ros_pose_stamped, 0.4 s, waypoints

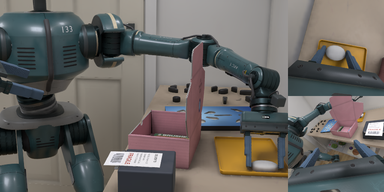R 439 -97 216, -19 91 -38, 97 11 -23, 110. L 646 407 21, 43 -25 -87, -50 -86 0, 63. Base. Camera 1388 -214 411, -90 37 -24, 38 92 0
right_pose: {position: {x: 0.4395, y: -0.0970, z: 0.2157}, orientation: {x: -0.599, y: -0.574, z: -0.295, w: 0.473}}
right_gripper: {position: 0.1100}
left_pose: {position: {x: 0.6460, y: 0.4066, z: 0.0209}, orientation: {x: 0.933, y: -0.252, z: 0.249, w: 0.069}}
left_gripper: {position: 0.0629}
base: {forward: 0.0000, left: 0.0000, turn_left: 0.000}

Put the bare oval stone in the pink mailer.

right_pose: {position: {x: 0.4395, y: -0.0970, z: 0.2158}, orientation: {x: -0.599, y: -0.574, z: -0.295, w: 0.473}}
left_pose: {position: {x: 0.6459, y: 0.4062, z: 0.0288}, orientation: {x: 0.932, y: -0.252, z: 0.249, w: 0.068}}
left_gripper: {position: 0.0593}
base: {forward: 0.0001, left: 0.0004, turn_left: -0.001}
